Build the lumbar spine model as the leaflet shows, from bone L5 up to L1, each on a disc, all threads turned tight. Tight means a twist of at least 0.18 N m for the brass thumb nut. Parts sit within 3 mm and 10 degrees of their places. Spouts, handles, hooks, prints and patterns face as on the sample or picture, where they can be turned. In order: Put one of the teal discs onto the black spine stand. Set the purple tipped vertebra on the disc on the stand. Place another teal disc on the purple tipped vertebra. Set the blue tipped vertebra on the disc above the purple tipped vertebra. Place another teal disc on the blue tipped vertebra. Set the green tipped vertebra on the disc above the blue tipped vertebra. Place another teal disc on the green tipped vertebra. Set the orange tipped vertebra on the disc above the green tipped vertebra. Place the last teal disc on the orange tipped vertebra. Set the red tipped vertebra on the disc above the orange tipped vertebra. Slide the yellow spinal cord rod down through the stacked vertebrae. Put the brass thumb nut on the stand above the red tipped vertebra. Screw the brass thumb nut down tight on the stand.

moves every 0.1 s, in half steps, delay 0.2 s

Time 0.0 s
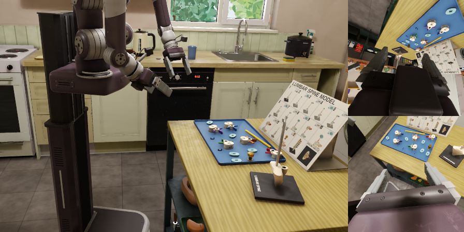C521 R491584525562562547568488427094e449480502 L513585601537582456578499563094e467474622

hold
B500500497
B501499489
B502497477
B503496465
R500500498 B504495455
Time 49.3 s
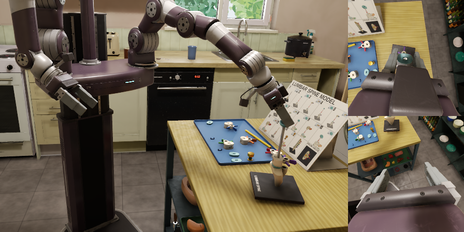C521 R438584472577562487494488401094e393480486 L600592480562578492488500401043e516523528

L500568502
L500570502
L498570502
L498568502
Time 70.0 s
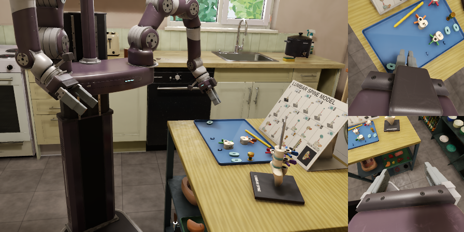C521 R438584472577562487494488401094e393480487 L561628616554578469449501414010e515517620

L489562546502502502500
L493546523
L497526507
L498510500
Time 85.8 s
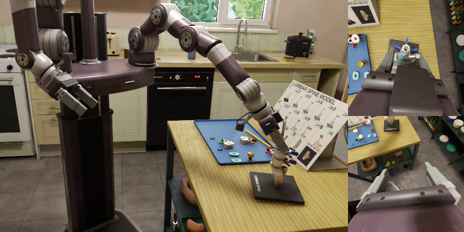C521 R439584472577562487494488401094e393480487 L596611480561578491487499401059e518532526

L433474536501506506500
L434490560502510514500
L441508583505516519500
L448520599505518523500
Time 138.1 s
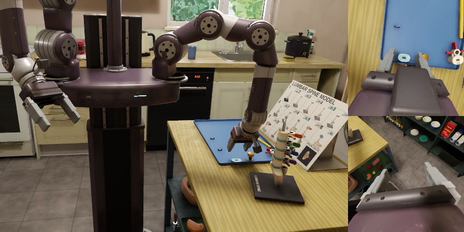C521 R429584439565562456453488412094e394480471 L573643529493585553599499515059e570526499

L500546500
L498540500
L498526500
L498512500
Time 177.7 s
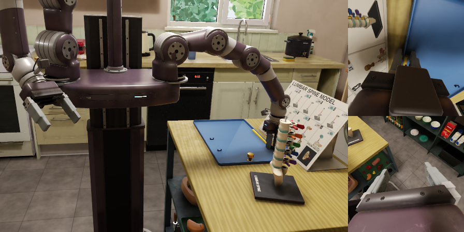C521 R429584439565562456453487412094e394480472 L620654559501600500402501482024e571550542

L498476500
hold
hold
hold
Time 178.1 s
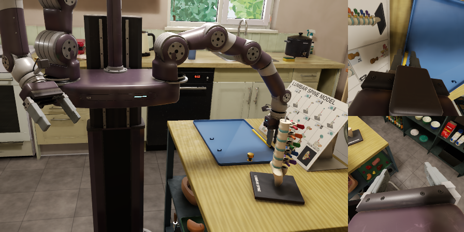C521 R429584439565562456453487412094e394480472 L620650560501600500402501482024e571545542

L498498502500500494496
L498498506503502488485
L495498512503502480500
L495498518504500474492
L493500520504500472500
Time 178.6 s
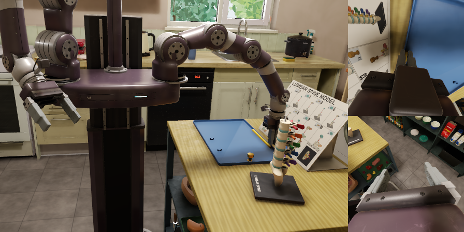C521 R429584439565562456453487412094e394480472 L620650561509600502402509483008e570542543

L493504518506500476500
L495510512505500486500
L498516504502500494500
hold
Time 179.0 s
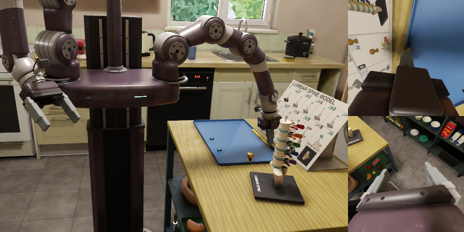C521 R429584439565562456453487412094e394480472 L619651564524597505404524483000e567540546

L500504498
L498500498
hold
hold
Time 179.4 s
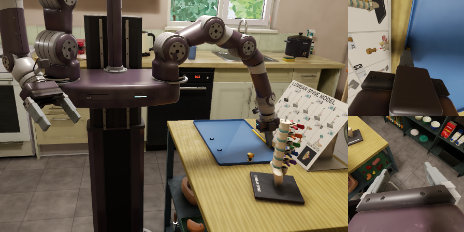C521 R429584439565562456453487412094e394480472 L619653565525597505405525483000e567541546

hold
L492500497
L484500497
L478500494
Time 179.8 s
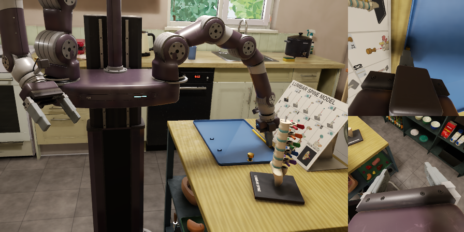C521 R429584439565562456453487412094e394480472 L619653565525597505405525483000e567541546

L476498494
L478498494
L480498497
L484500497
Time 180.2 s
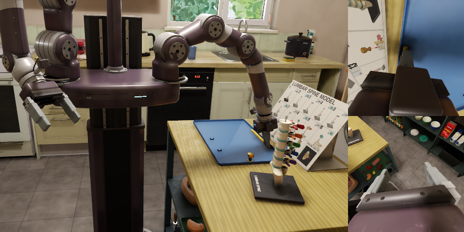C521 R429584439565562456453487412094e394480472 L615653564525597505405525483000e565539546

hold
hold
hold
hold
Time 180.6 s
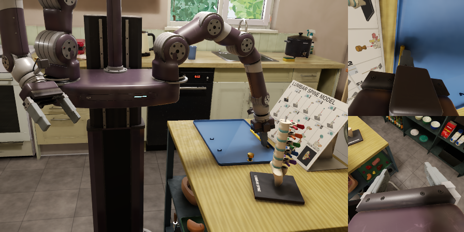C521 R429584439565562456453487412094e394480472 L613653563525597505405525483000e565539546

hold
L498490498
L500486496498500504510
L505486490497500514500
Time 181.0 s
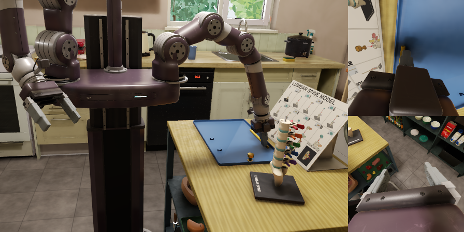C521 R429584439565562456453487412094e394480472 L613653563525597505405525483000e565538546

L509492485496500522507
L509496483496498526500
L509496483494498526503
L507496486497500520500
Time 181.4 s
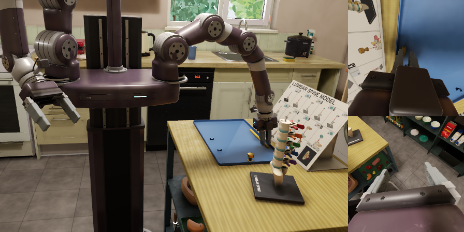C521 R429584439565562456453487412094e394480472 L614651561514599503403515482017e569539544

L503496492497500512500
L500496496500500506500
hold
hold
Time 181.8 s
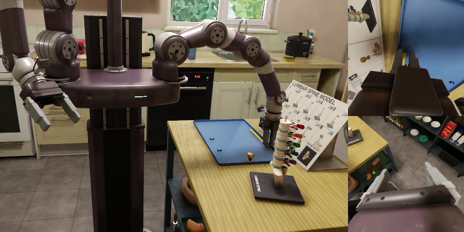C521 R429584439565562456453487412094e394480472 L616651559501600500402501482020e571542543

hold
L498510500
L498518498
L498522498
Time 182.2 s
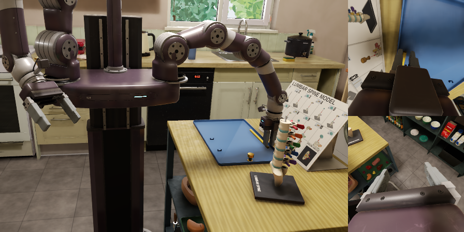C521 R429584439565562456453487412094e394480472 L615653559501600501402501482020e571543543

L498518498
L498510500
hold
hold
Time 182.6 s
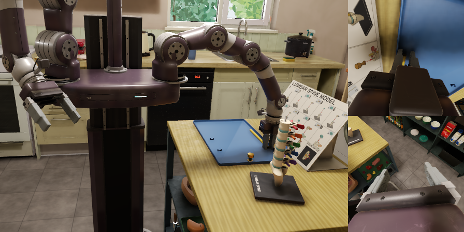C521 R429584439565562456453487412094e394480472 L615656559501600501402501482020e571547543

L498496500500500500480
hold
hold
hold
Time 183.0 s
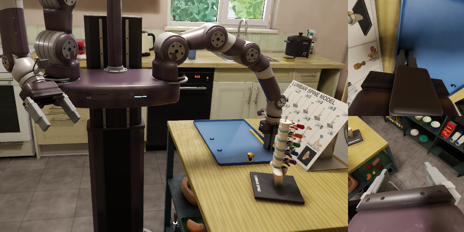C521 R429584439565562456453487412094e394480472 L615656559501600500402501482010e571547543

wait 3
Le492510497
Le484516495
L498500498e482520495
L500494498e484512495
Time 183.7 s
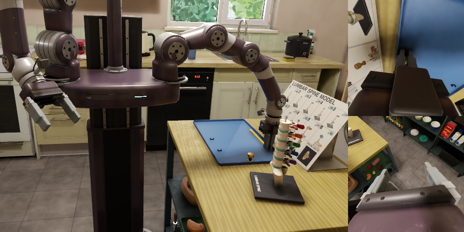C521 R429584439565562456453487412094e394480472 L615656559501600500402501482010e569548542

L498482498e490494497
L498464498500498498500
L497442492500496496500
L497428482503490492500
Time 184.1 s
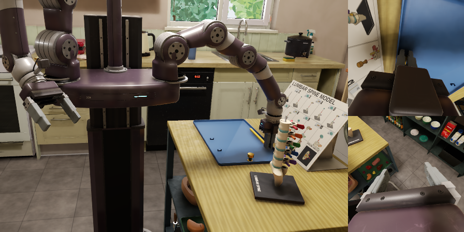C521 R429584439565562456453487412094e394480471 L616651559502600501402502481010e567547541

L496424470503484482500
L497426462504480474500
L495426458504478470500
L495426458502478468500
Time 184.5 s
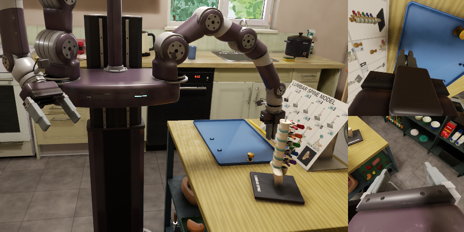C521 R429584439565562456453487412094e394480471 L615636552517599504406517470010e563529537

L497426458500478468500
L499426458498478468500
L499426456494480468500e444444468
Re502500502 L497424456492482465500e422466467
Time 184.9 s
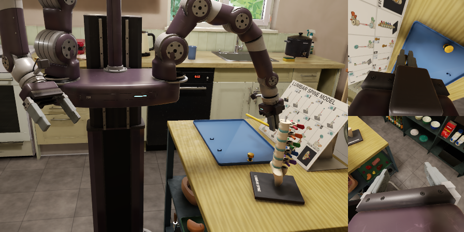C521 R429584439565562456453487412094e394480471 L615622545536593508417536457010e554513530

L497424458490482465500
L497430464492484469500
L498446472492488477500e453480483
L500462476491492483500e479476490
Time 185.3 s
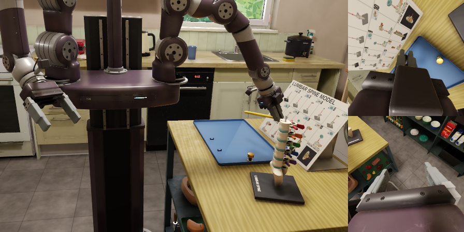C521 R429584439565562456453487412094e394480472 L614607536556582509434551445010e537508524

Re500500502 L502468476491496485500e486476493
L500466476491496483500e484478493
L498452472487492479500
L497436464484490473500
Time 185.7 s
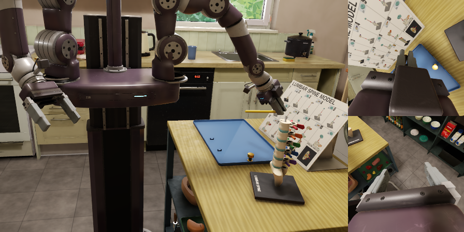C521 R429584439565562456453487412094e394480471 L614598531567574507445555438010e532503522

L493428457482490469500
L493426455480490469500
L495426458476492468500
L497426458474494468500
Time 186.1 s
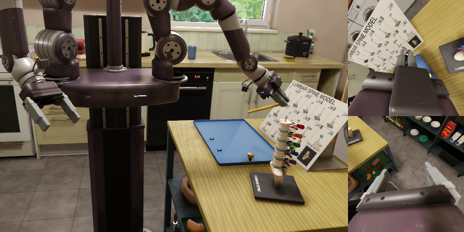C521 R429584439565562456453488412094e394480471 L613585523579561504460557428010e525496519

L497426458474496470500
L497426458474498470500
L495428458472498470500
L495428458472500472500
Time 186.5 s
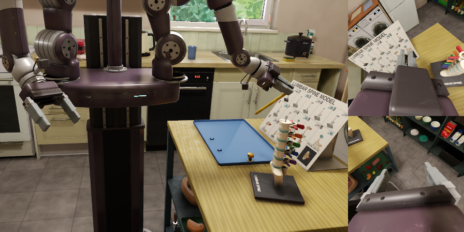C521 R429584439565562456453487412094e394480471 L612570515590543497474549417010e523487517

L495428460472502472500
L495428460470504474500
L493430459470504474500
L493430461470506476500
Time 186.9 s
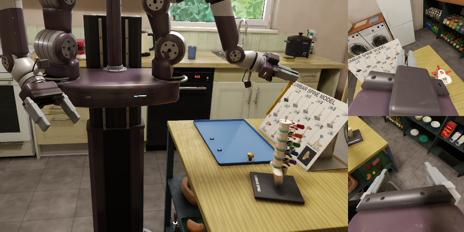C521 R429584439565562456453488412094e394480471 L610556506597523490482534408010e520483515

L493430461468506476500
L491428459467506478500
L491428455467500484500
L489432451468494494500
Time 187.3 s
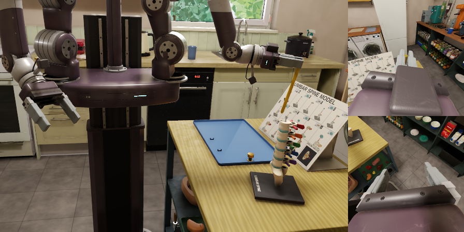C521 R429584439565562456453488412094e394480471 L608539497598502483482513402010e518480514

L486452441478494498500
L482478435490496499500
L486506441496498500500
L489524455
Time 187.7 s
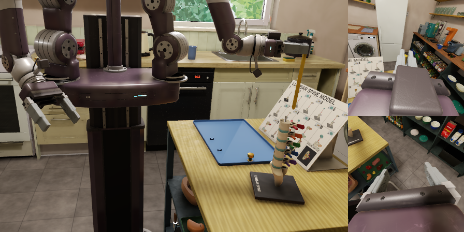C521 R429584439565562456453488412094e394480471 L605531486599498486486500401010e514476510

L496532474
L499532490
L498518498
L498506502
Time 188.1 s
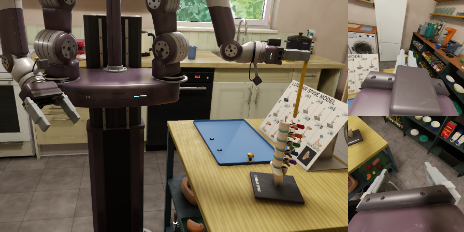C521 R429584439565562457453488412094e394480471 L604537479599498487487499401010e518479505

hold
hold
hold
hold
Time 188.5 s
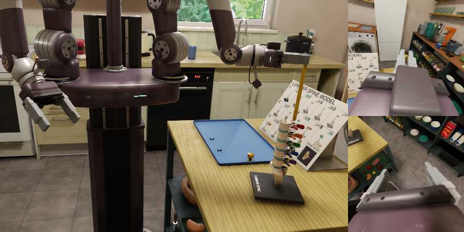C521 R429584439565562457453488412094e394480471 L604538479599498487487499401010e519479505

hold
L500500502
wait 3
L498502500
L498506500
L500508502e513502491
L500510502e519500489
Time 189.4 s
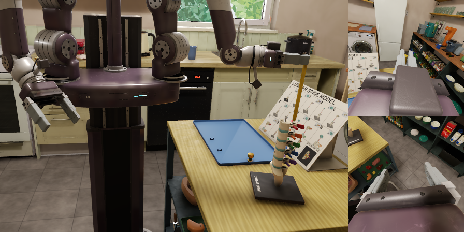C521 R429584439565562457453488412094e394480471 L604539480599498487487499401010e519480504

L500510500
L498512500
L498508500
L498508502
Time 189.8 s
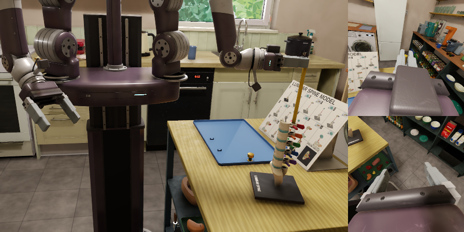C521 R429584439565562456453488412094e393480470 L604541480599498487486499401010e522480503

hold
L500502502
hold
hold
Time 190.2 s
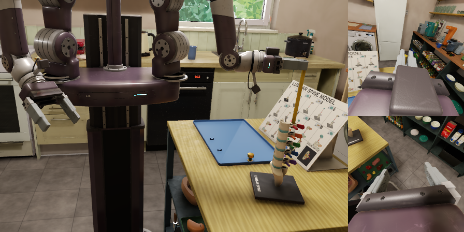C521 R429584439565562456453488412094e393480470 L604543480599499486486499401010e523481502

L498510500
L498524500
L500538500
L500546500
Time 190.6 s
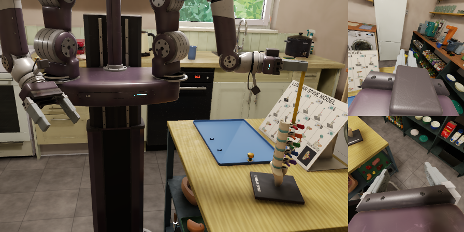C521 R429584439565562456453488412094e393480470 L604545480599498487487499401010e525483501

L500548500
L498550500
L498550502
L498550502
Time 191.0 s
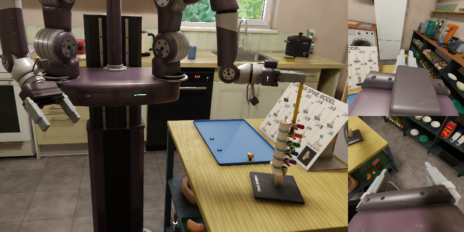C521 R429584439565562457453488412094e393480470 L604555479599498487487499401010e531491497

L498550502
L498550500
L498550500
L498550500
